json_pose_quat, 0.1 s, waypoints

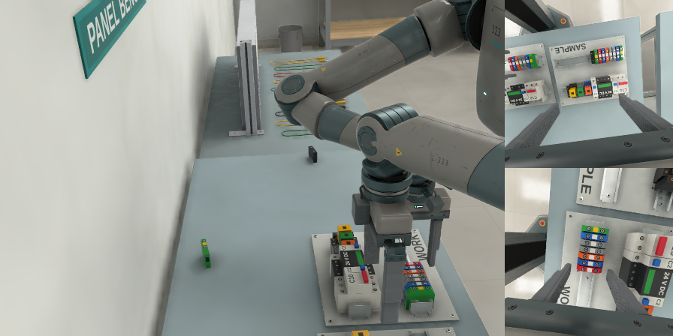R 304 14 63, 0 0 -100, 98 -18 0, 77. L 483 275 247, 0 0 -100, 17 98 0, 128. Base. Camera 766 928 834, -13 -87 -47, -98 18 -6
{"right": {"position": [0.304, 0.014, 0.063], "rotation": [0.000, 0.767, 0.642, 0.000], "gripper": 0.077}, "left": {"position": [0.483, 0.275, 0.247], "rotation": [0.002, 0.088, 0.996, -0.001], "gripper": 0.128}, "base": [0.000, 0.000, 0.000]}

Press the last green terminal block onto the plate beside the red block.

{"right": {"position": [0.332, 0.002, 0.120], "rotation": [0.000, 0.727, 0.686, -0.001]}, "left": {"rotation": [0.002, 0.086, 0.996, -0.002]}}
